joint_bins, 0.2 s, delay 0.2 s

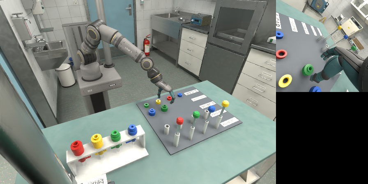R joints -19 39 20 86 -34 22 28, 529 319 91, 0 0 -100, 86 51 0, 64, tips 13 1 105, 18 78 105, 3 78 105. Torso joints 573. Base. Camera 1063 -60 595, -76 31 -58, 40 92 -3

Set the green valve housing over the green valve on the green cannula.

128 128 128 128 128 128 128 202 128 128 128 128 128 128 128 128 128 128 128 128 128
